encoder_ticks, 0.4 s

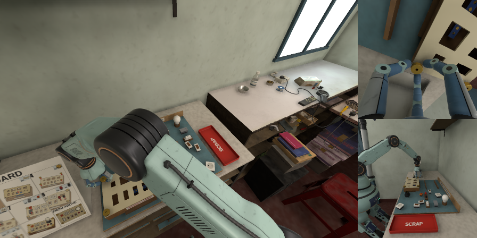R joints -42 46 76 -7 51 -133, 428 409 81, 0 0 -100, -100 1 0, 30, tips 0 -23 147, 20 11 147, -20 12 147. Torso joints 260. Base. Camera 50 180 732, 67 -26 -70, -36 -93 0
1568,2576,2914,1963,2633,537,30,0,-23,147,20,11,147,-20,12,147,260,0,0,2048

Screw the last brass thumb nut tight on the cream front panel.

1567,2575,2914,1963,2632,550,20,0,-18,147,16,9,147,-16,9,147,260,0,0,2048
